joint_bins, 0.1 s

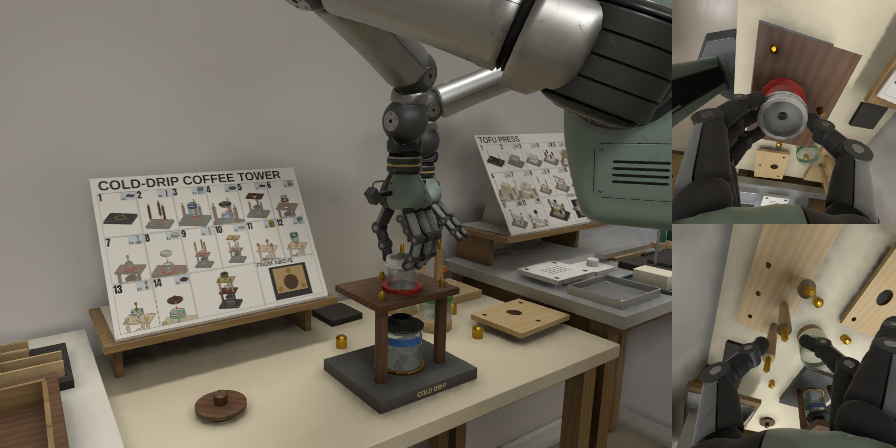R joints 111 44 -126 99 -67 12 -46, 541 -301 187, 0 0 -100, -99 -14 0, 35, tips 0 -27 145, 23 103 129, 0 25 146, -23 102 129. L joints 114 17 -112 121 -66 12 0, 407 41 233, 0 0 -100, 98 -21 0, 53, tips 0 34 145, 23 -29 146, 0 -36 147, -23 -29 146. Torso joints 806. Base. Camera -13 815 466, 58 -79 -20, -81 -59 -1

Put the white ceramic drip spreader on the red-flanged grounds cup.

124 127 126 127 133 125 128 51 128 131 127 128 126 129 128 124 127 128 127 129 128 128 128 129 128 128 129 109 128 128 128 128 128 128 128 128 128 128 128 128 128 128 128 128
